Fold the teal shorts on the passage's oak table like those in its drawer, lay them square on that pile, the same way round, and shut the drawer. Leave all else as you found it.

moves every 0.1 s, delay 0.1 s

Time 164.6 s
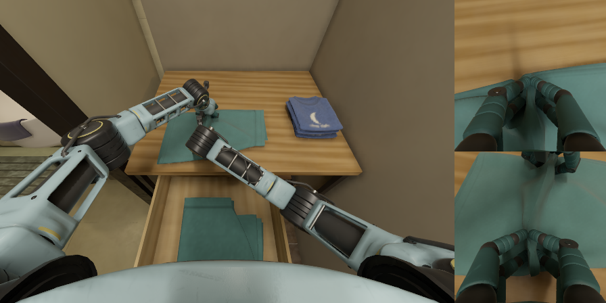C555 R474625341488582556598500521000t519490629i519505627m481511628r481494627e544602273 L476626389510584554598500481000t519506633i519493633m481484630r481517631e428568297 E500555

Lt500473481i500541468m500537478r500463478
Lt500467475i500547455m500543467r500456466
Lm500537471r500461469
hold
Lt499470477
hold
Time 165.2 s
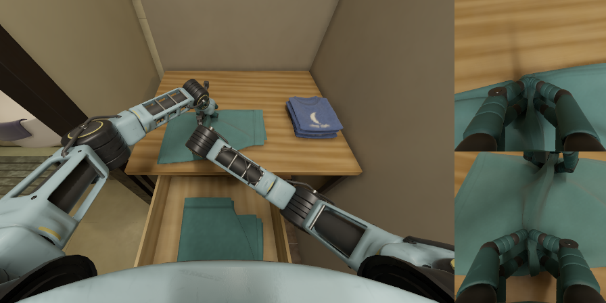C555 R474625341488582556598500521000t519490629i519505627m481511628r481494627e544602273 L477626389510584554598500481000t518503630i519495633m481492628r481510629e428568297 E500555

hold
hold
Ri500465471
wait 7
R500502500 L499502500
R500496500e501493499 L499496500e502494500
R500487500e501484499 L499487500e502485500
R500477499e501476500 L499477500e501476500
R501467498e500472501 L500467499e500471501
R501467498e500472501 L500466498e500471501
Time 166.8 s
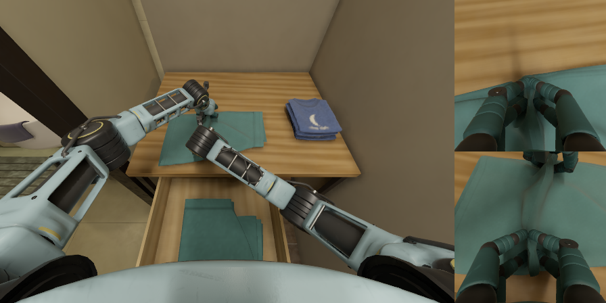C556 R474626340488582556598500521000t519490629i519505627m481511628r481494627e545600272 L476626388510584554598500482000t518503630i519495633m481492628r481510629e428567296 E500555

R501470499e499472501 L501469498e502473500
R500473499e499472500 L501472499e503474500
R500472499e500472500 L501472499e503473500
R501472499e500472500 L500472498e502472500
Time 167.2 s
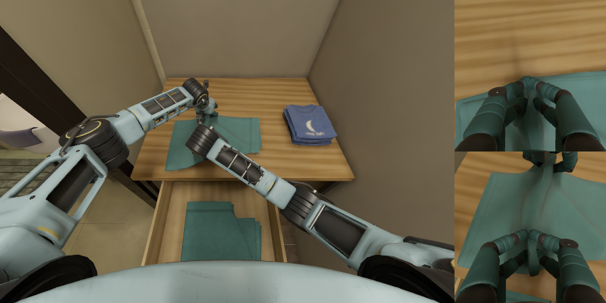C556 R474625341488582556598500521000t519490629i519505627m481511628r481494627e544600272 L476625389510584554598500482000t518503630i519495633m481492628r481510629e428567296 E500555

R501473498e500472500 L500473498e502473500
R501477499e501473499 L500477498e504475500
R500485499e501480499 L501485499e505482500
hold
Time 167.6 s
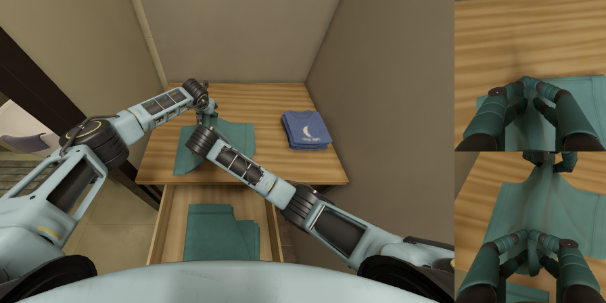C556 R474625341488582556598500521000t519490629i519505627m481511628r481494627e545601272 L476626389510584554598500482000t518503630i519495633m481492628r481510629e428567296 E500555

R501498499
hold
hold
L500498498
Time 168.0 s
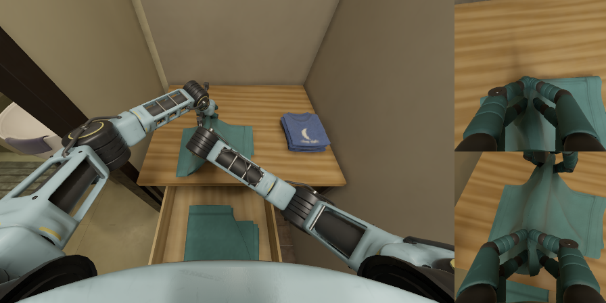C556 R474626340488582556598500521000t519490629i519505627m481511628r481494627e545602272 L476627389510584554598500482000t518503630i519495633m481492628r481510629e428568296 E500555

hold
R500498498 L500498498
R500495499e500495501 L500495498e502496500
R500489499e500489501 L500489498e502490500
R501481499e500481500 L500481498e503482500
R501474498e500475500 L501474498e503476500
